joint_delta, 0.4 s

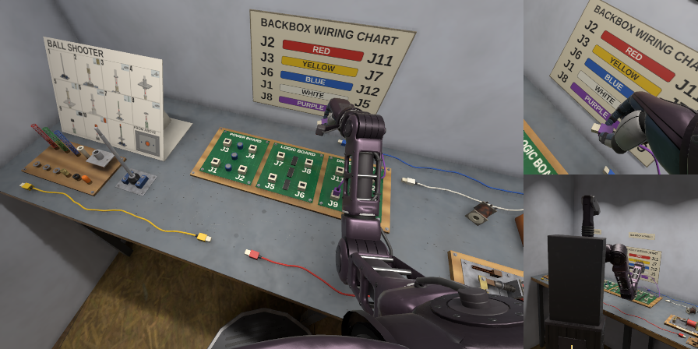R joints 24 11 15 100 12 -64 3, 602 -298 963, 44 4 -90, 88 -25 41, 5, tips 13 27 104, 13 50 105, 6 38 53, -8 36 47, -18 35 42. Torso joints 708. Base. Camera 123 -16 1420, 58 -11 -81, -19 -98 0

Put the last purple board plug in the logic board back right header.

R459564435543553530410495t502520492i503481492m500500500r500500500l500500501 B500500500
